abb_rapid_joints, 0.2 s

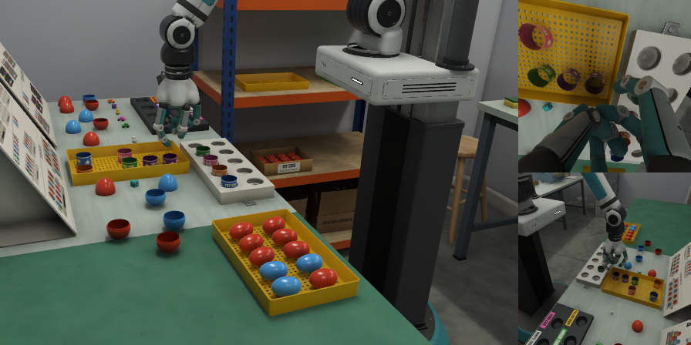R joints -2 37 108 -2 35 -136, 568 11 80, 0 -2 -100, -75 66 -1, 20, tips 0 29 98, 31 -10 147, 5 -12 115, -6 -11 115, -31 -10 147. Torso joints 714. Camera 815 1249 527, -32 -86 -39, -94 33 5
MoveAbsJ [-1.6,36.7,108.2,-1.5,35.0,-135.5], vmax, fine, tool0;
g_MoveTo 20.1;
Set_thumb [0.0,28.8,98.2];
Set_index [31.4,-10.2,146.8];
Set_middle [5.3,-11.7,114.7];
Set_ring [-5.7,-11.1,115.4];
Set_little [-31.2,-9.9,146.9];
Set_torso [713.8];

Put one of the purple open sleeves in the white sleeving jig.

MoveAbsJ [-0.9,39.1,105.3,0.6,35.8,-143.2], vmax, fine, tool0;
g_MoveTo 22.3;
Set_thumb [0.0,28.0,100.2];
Set_index [32.0,-10.0,147.5];
Set_middle [-7.7,-12.9,101.6];
Set_ring [7.5,-13.1,103.0];
Set_little [-31.8,-9.9,146.9];
